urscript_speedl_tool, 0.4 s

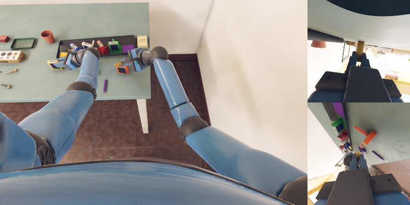R -142 616 535, -73 58 37, 24 72 -65, 9. L -516 684 587, -94 34 7, -8 0 -100, 17. Camera 733, 0 89 45, 100 0 0

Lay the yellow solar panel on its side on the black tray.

speedl(in_tool([0.086, -0.030, 0.030, -0.08, 0.16, 0.21]), a=5) # right
rq_move(255) # right
speedl(in_tool([-0.044, 0.002, -0.065, 0.18, -0.08, 0.10]), a=5) # left
rq_move(232) # left
